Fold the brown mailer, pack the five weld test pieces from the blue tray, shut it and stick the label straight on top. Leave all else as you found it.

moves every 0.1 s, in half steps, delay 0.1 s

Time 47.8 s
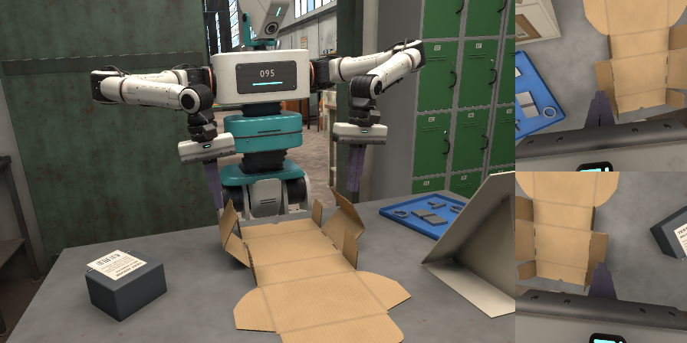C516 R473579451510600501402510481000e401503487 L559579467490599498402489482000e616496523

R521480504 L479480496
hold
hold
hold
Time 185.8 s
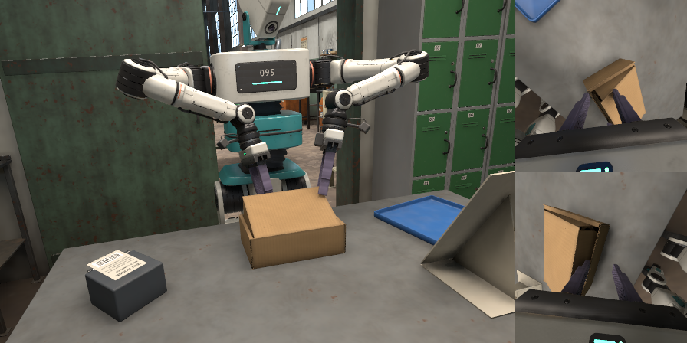C516 R503593483522594474467532589055e424499476 L541585478476592470493468406055e622503530

hold
R496488518 L487520513506494494500
R493474533500502497500 L476536521506488489500
R493458521506512492500 L474540520504486487500
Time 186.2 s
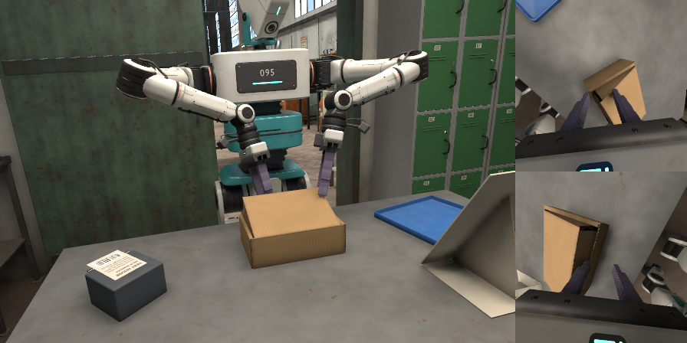C516 R503592485522594474467532589055e424499476 L540587479478593471494469405055e621504528

R493446499513522484500 L477538514504488490500
R480454477516526479500 L483536508504492493500
R465472465516528479500e401494548 L489530506503494494500e473510479
R456486459516528479500 L494518503
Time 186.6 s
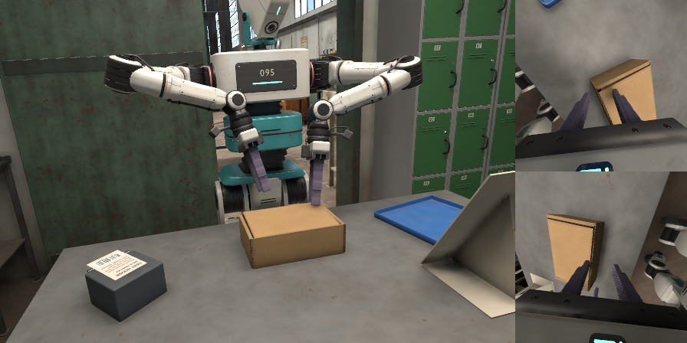C516 R500582485529593477483528594055e412496481 L536595482488595472501472404055e613508520

R455494457516526479500 L499500501
R452500457516526479500 L501466501499500504500
R452500457516528479500 L511432500496500507500
R452500457514528480500 L541428502494500506500
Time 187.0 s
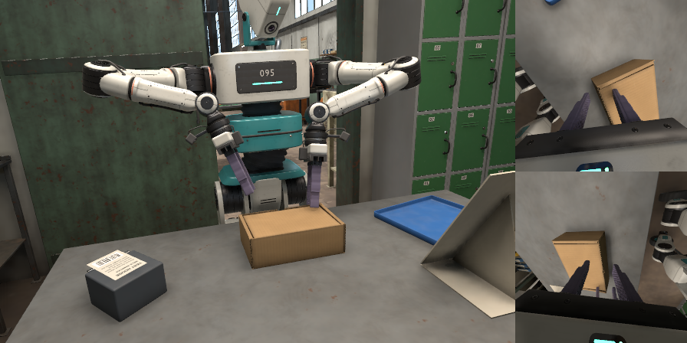C516 R490580476540590481507517598055e391499495 L536594482489595471502471404055e612507519

R452500457514526480500 L566446504494500506500
R452500457514526480500 L581462504494498506500
R452500457516528479500 L581474504494498506500e556486588
R452500457516528479500e474508545 L551486503
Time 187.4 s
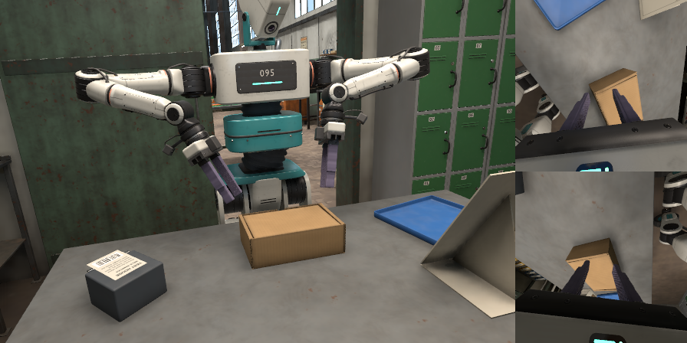C516 R480580467550585482529503596055e380503508 L548581483485593467504467406055e626501534

R452500457514526480500 L517496500
R451500456514526480500
R451502456516526479500
R452500457516528479500
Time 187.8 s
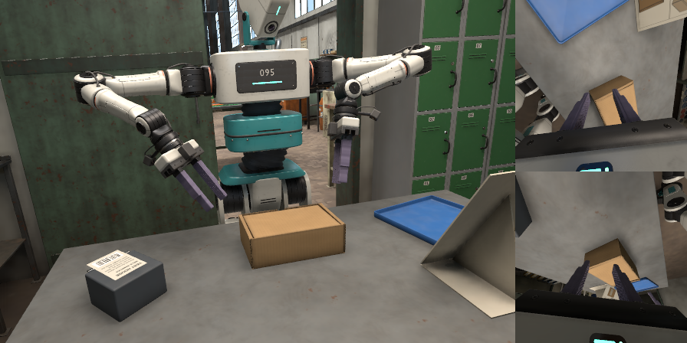C516 R469580457559578480547486587055e375505517 L555579483483592465505466406055e630499541

R452500457516528482500
R452500457516526482500
R452500457514526480500
R452500457516528479500
